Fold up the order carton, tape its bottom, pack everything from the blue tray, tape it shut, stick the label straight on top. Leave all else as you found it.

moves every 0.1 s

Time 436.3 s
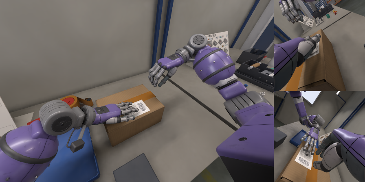C540 R522568343459589481421455458018t515530624i521563625m504563625r487564621e586565305 L482597312517598513424522439020t555396574i528358598m503364617r483356599e413582238 E471541

L506525503
L500523500m502492493
L500510499m501495495
L501492500m501498498
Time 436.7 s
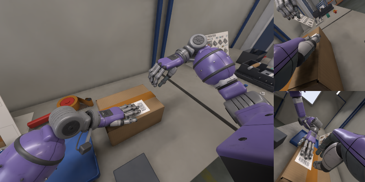C540 R522568343459589481421455458018t515530624i521563625m504563625r487564621e586565305 L483603313518597515424523439030t555396574i527356597m504346600r482355597e414585236 E471541

L503478501i499500500
L511481506m501500501
L518497510m500501502
L514515508
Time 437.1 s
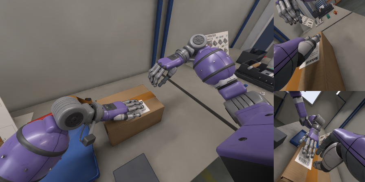C540 R522568343459589481421455458018t515530624i521563625m504563625r487564621e586565305 L487597315516598513424521439031t555396574i526357597m505345601r482355597e417583242 E471541

L506525503m499500500
L500519500m500499498
L499506499m500501501
L499489500i501501501
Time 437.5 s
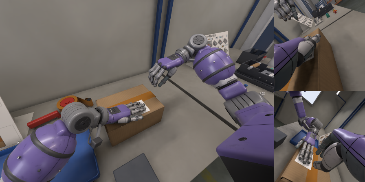C540 R522568343459589481421455458018t515530624i521563625m504563625r487564621e586565305 L489603316517597514424523439032t555396574i526355595m504344599r482354596e419585241 E471541

L497473499i501502502m500502502
L489465494m500499498
L478467487m500499498
L466471481i500499500m500498497
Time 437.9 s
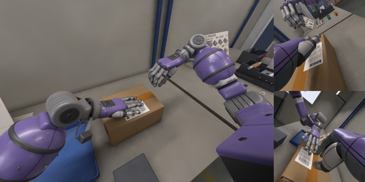C540 R522568343459589481421455458018t515530624i521563625m504563625r487564621e586565305 L484590313516598513424521439028t555396574i527357597m504349605r482355597e414580242 E471541

L458474477
L455476476
L456477476i500499499
L456477475i500499498
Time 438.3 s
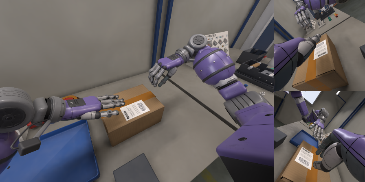C540 R522568343459589481421455458018t515530624i521563625m504563625r487564621e586565305 L466580303516598514424521439029t555396574i527356597m504349606r482355597e401574232 E471541

L458477476
L473486485
L491496495i500499498
Li500499498
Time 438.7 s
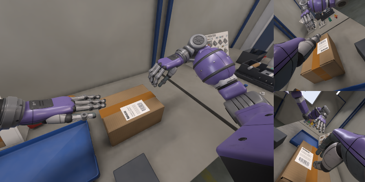C540 R522568343459589481421455458018t515530624i521563625m504563625r487564621e586565305 L454573297516598513424521439028t555396574i527358599m504349606r482355597e395569223 E471541

L500500501i500498497
Li500498497
B500498500
B500492500
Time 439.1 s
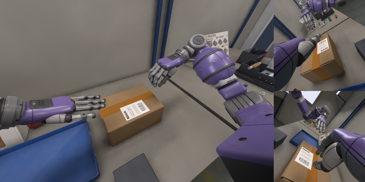C540 R522568343459589481421455458018t515530624i521563625m504563625r487564621e587565305 L454573297516598513424521439027t555396574i527359600m504349606r482355597e395569223 E471541

B500486500
B500480500
B500476500
B499471500
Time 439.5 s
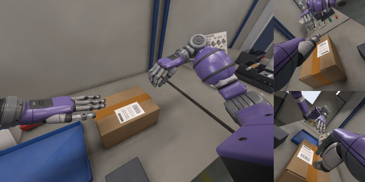C540 R522568343459589481421455458018t515530624i521563625m504563625r487564621e586565305 L454573297516598513424521439027t555396574i527359600m504349606r482355597e395569223 E471541

B499469500
B500465500
B500464500
B500464500
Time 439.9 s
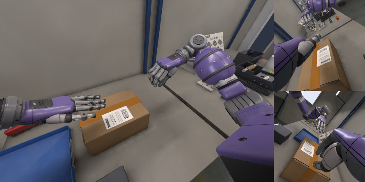C540 R522568343459589481421455458018t515530624i521563625m504563625r487564621e586565305 L454573297516598513424521439027t555396574i527359600m504349606r482355597e394569223 E471541

B499464500
B499465500
B499467500
B500471500
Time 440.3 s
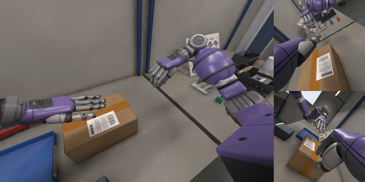C540 R522568343459589481421455458018t515530624i521563625m504563625r487564621e586565305 L454573297516598513424521439027t555396574i527359600m504349606r482355597e394569223 E471541

B500476500
B500480499
B500485500
B500490500
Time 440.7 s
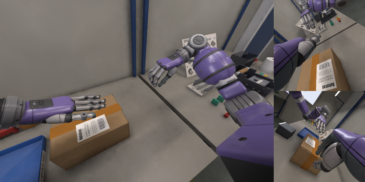C540 R522568343459589481421455458018t515530624i521563625m504563625r487564621e586565305 L454573297516598513424521439027t555396574i527359600m504349606r482355597e394569223 E471541

hold
hold
hold
B500500500 E509502
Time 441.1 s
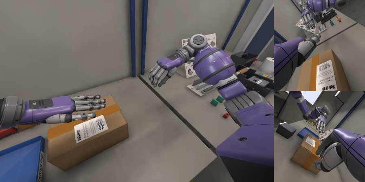C540 R522568343459589481421455458018t515530624i521563625m504563625r487564621e587565305 L454573297516598513424521439027t555396574i527359600m504349606r482355597e395569223 E471541

E533509
E565518
E593525
E605528
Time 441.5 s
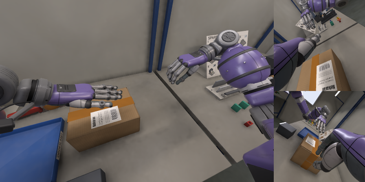C543 R546567336456589491414455476018t515530624i521563625m504563625r487564621e600564285 L469572306519598509412521457027t555396574i527359600m504349606r482355597e396568247 E483544

E594525
E564517
hold
hold
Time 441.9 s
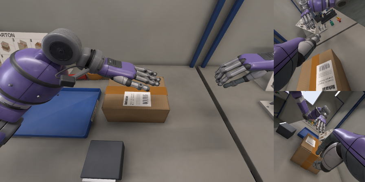C548 R577565316455589505411455505018t515530624i521563625m504563625r487564621e612562251 L495571313521598503403521487027t555396574i527359600m504349606r482355597e406566280 E502549

hold
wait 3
Ri500501501
Rt509504500i501510502m499503501
Rt534518494i502533500m499519505r500510503
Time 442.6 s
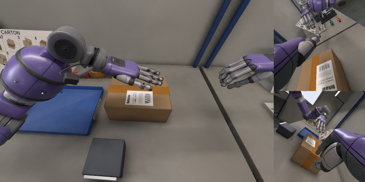C549 R579565315455589506411455506019t517531624i521566626m504564625r487564621e613562249 L497571313521598502403521489027t555396574i527359600m504349606r482355597e407566282 E503549

Rt548536481i504555490m499549502r498537502
Rt539550465i505560476m500574484r496563489
Rt510554457i504543474m501564474r496558480
Rt494538468i502523481r497541475
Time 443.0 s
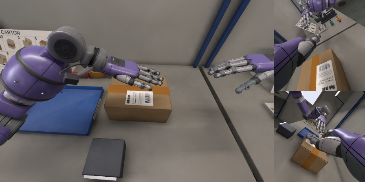C549 R579565315455589506411455506038t569583590i526633606m504639615r483625614e613562249 L497571313521598502403521489027t555396574i527359600m504349606r482355597e407566282 E503549

Rt488521482m501513488r499519484
Rt492507495i500504496m500505494r500508492
Rt495503500m500503497 L500499500
R496501502492505501500r500501499 L496488503493494499500
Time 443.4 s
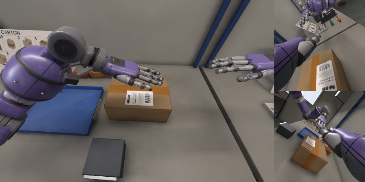C549 R579565315455589506411455506029t557603574i527643597m504653602r482644598e613562249 L497570313521598502403521489027t555396574i527359600m504349606r482355597e407566282 E503549

R490503504483512503500t498500501 L492475506485486498500
R487504505479516504500t501499500 L489469509481482497500
R487505505478516504500t500500499 L489470508480482497500
R488505505478516504500t500501500 L488476508480482497500
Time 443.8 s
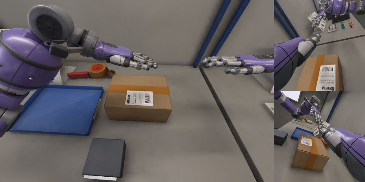C549 R574567317450586490418457537030t556603574i527643597m504653602r482645597e613563248 L493559315526595483409518462027t555396574i527359600m504349606r482355597e406561285 E503549

R488505506477516504500 L488482508480482497500
R488504505477517504500 L488487508480482497500
R488504505478516504500 L489490508481482497500
R488505505478516504500 L488491507481481497500
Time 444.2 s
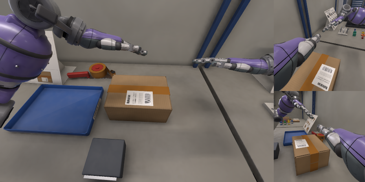C549 R568568318441577475433470568030t557603574i527643597m504653602r482645597e613563246 L488552318537586464424506435027t555396574i527359600m504349606r482355597e403557284 E503549

R488506505477517504500t499501500 L488492507480481497500
R488505504478516503500t498501500 L488495507480482497500
R487505504478516504500t499500500 L488497507480482497500
R488505504477517504500 L488499506480482497500
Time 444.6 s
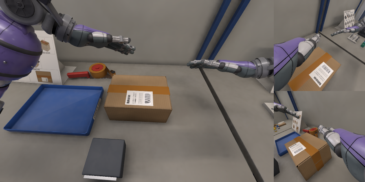C549 R562570320430564467453493588029t555604574i527643597m504653602r482645598e614562245 L484549320552571453445487418027t555396574i527359600m504349606r482355597e400556282 E503549

R488506503477517504500e505493494 L488502507480481497500
R488505503478516504500 L488503506481481497500
R488505503478516504500 L488504505481482497500
R488505503477517504500 L488505505480482496500
